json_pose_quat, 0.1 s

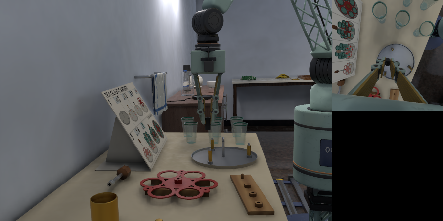R 396 -507 145, 0 -2 -100, -16 99 -2, 18. Camera 1535 -396 358, -96 -22 -16, -22 97 -4
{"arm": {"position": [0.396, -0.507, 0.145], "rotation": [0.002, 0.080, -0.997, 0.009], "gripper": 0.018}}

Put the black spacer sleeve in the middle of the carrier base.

{"arm": {"position": [0.416, -0.468, 0.158], "rotation": [0.001, 0.091, -0.996, -0.001], "gripper": 0.000}}
